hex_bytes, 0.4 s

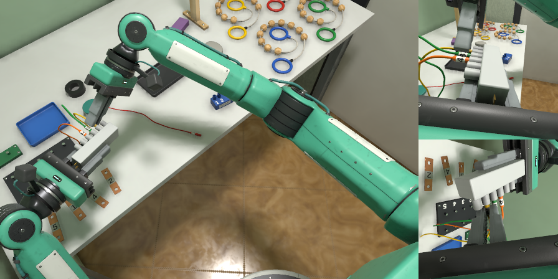R -256 550 375, -51 60 -61, -22 -78 -58, 5. L -245 577 324, 52 13 84, 83 17 -53, 25. Camera 781, -1 86 51, 100 1 0

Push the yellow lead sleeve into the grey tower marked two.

7D98097FC800800800FFF8008007FF800800800FDA
